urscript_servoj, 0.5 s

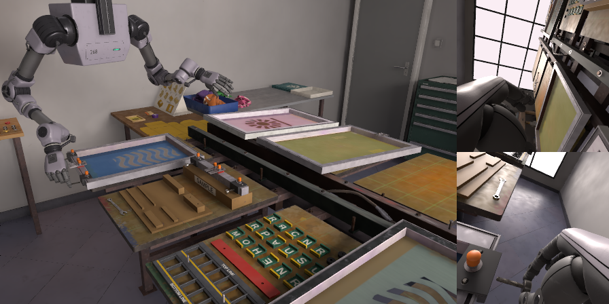R joints -46 13 111 -17 -36 64, 210 -353 19, 7 17 -98, 80 -59 -5, 5, tips 15 32 124, 21 58 125, 5 45 62, -12 43 56, -28 40 50. L joints -24 35 132 -11 -51 4, 427 413 282, 42 53 -74, -90 36 -26, 96, tips 15 12 123, 26 -105 124, 5 -106 125, -16 -106 122, -40 -102 103. Torso joints 707. Base. Camera 1501 -1033 668, -54 76 -36, 81 58 0
servoj([-0.8051, 0.2343, 1.9449, -0.2966, -0.6201, 1.1108]) # right
rq_move(242) # right
set_thumb([0.015, 0.032, 0.124]) # right
set_index([0.021, 0.058, 0.125]) # right
set_middle([0.005, 0.045, 0.062]) # right
set_ring([-0.012, 0.043, 0.056]) # right
set_little([-0.028, 0.040, 0.050]) # right
servoj([-0.4167, 0.6104, 2.3065, -0.1843, -0.8978, 0.0653]) # left
rq_move(0) # left
set_thumb([0.015, 0.012, 0.123]) # left
set_index([0.026, -0.105, 0.124]) # left
set_middle([0.005, -0.106, 0.125]) # left
set_ring([-0.016, -0.106, 0.122]) # left
set_little([-0.040, -0.102, 0.103]) # left
set_torso([0.707])
set_base([0.000, 0.000, 0.0000])

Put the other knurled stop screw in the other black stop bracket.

servoj([-0.7972, 0.2116, 1.9486, -0.2993, -0.6287, 1.0887]) # right
rq_move(255) # right
set_thumb([0.017, 0.040, 0.122]) # right
set_index([0.020, 0.051, 0.123]) # right
set_little([-0.028, 0.041, 0.050]) # right
servoj([-0.4163, 0.6093, 2.3067, -0.1841, -0.8982, 0.0641]) # left
set_base([0.000, 0.000, -0.0001])
